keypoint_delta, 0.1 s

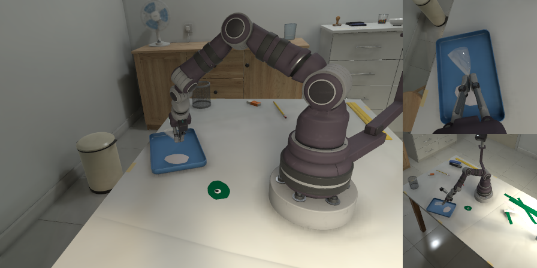R -86 343 664, -15 86 48, 95 0 30, 2. Camera 1147, -3 45 89, 100 6 0

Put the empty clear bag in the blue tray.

R498527514499492514490491512
